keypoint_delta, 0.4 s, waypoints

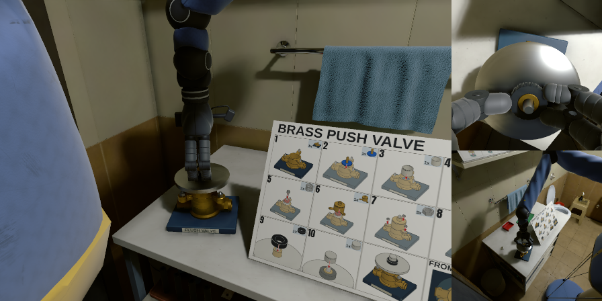R -74 346 632, 0 100 -1, 1 -1 -100, 33, tips 0 -29 158, 15 27 160, -15 26 160. Camera 1276, -2 42 91, 100 4 0

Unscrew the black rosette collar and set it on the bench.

R499499499473500474528500528t500512495i500489495m500489495
